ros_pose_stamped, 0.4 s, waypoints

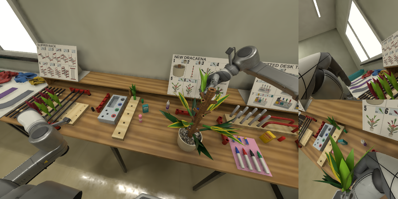R 607 -145 358, -81 43 -40, 58 43 -69, 0, tips 17 38 134, 18 59 136, 7 48 68, -11 47 60. L 353 637 261, 34 64 -68, -15 -68 -72, 14, tips 15 -29 134, 17 -72 135, 7 -47 80, -11 -44 71. Base. Camera 135 19 713, 71 16 -69, 22 -98 0
right_pose: {position: {x: 0.6066, y: -0.1452, z: 0.3582}, orientation: {x: -0.523, y: -0.655, z: 0.102, w: 0.536}}
right_gripper: {position: 0.0000}
right_thumb: {thumb_x: 0.0166, thumb_y: 0.0384, thumb_z: 0.1337}
right_index: {index_x: 0.0181, index_y: 0.0590, index_z: 0.1357}
right_middle: {middle_x: 0.0068, middle_y: 0.0484, middle_z: 0.0677}
right_ring: {ring_x: -0.0107, ring_y: 0.0471, ring_z: 0.0600}
left_pose: {position: {x: 0.3532, y: 0.6374, z: 0.2607}, orientation: {x: -0.907, y: 0.138, z: -0.131, w: 0.375}}
left_gripper: {position: 0.0144}
left_thumb: {thumb_x: 0.0150, thumb_y: -0.0288, thumb_z: 0.1338}
left_index: {index_x: 0.0167, index_y: -0.0722, index_z: 0.1352}
left_middle: {middle_x: 0.0067, middle_y: -0.0465, middle_z: 0.0801}
left_ring: {ring_x: -0.0106, ring_y: -0.0437, ring_z: 0.0709}
base: {forward: 0.0000, left: 0.0000, turn_left: 0.000}

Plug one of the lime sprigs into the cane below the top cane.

right_pose: {position: {x: 0.5963, y: -0.1439, z: 0.3493}, orientation: {x: -0.523, y: -0.653, z: 0.104, w: 0.538}}
right_thumb: {thumb_x: 0.0172, thumb_y: 0.0484, thumb_z: 0.1306}
right_index: {index_x: 0.0192, index_y: 0.0484, index_z: 0.1317}
right_middle: {middle_x: 0.0067, middle_y: 0.0479, middle_z: 0.0680}
right_ring: {ring_x: -0.0107, ring_y: 0.0464, ring_z: 0.0603}
left_pose: {position: {x: 0.3530, y: 0.6374, z: 0.2609}, orientation: {x: -0.907, y: 0.138, z: -0.131, w: 0.376}}
left_gripper: {position: 0.0141}
left_thumb: {thumb_x: 0.0152, thumb_y: -0.0287, thumb_z: 0.1338}
left_index: {index_x: 0.0170, index_y: -0.0720, index_z: 0.1353}
left_middle: {middle_x: 0.0066, middle_y: -0.0467, middle_z: 0.0803}
left_ring: {ring_x: -0.0106, ring_y: -0.0430, ring_z: 0.0705}
base: {forward: 0.0000, left: 0.0001, turn_left: 0.000}
